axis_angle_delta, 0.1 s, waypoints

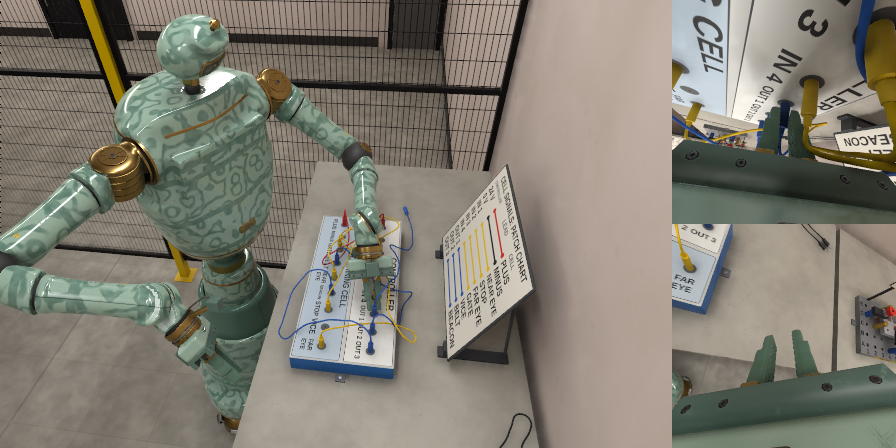R 479 -347 187, 68 18 -71, 66 -55 50, 22. L 557 31 76, 47 -47 -75, 71 70 0, 12. Base. Camera 961 -602 1024, -47 58 -67, 79 62 -2

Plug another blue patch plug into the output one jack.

right position: 0.0 0.0 0.1
left position: 0.0 0.0 0.0; rotation: 0.34 0.73 0.60 0.3; gripper: 0.0
base: 0.0 0.0 0.1
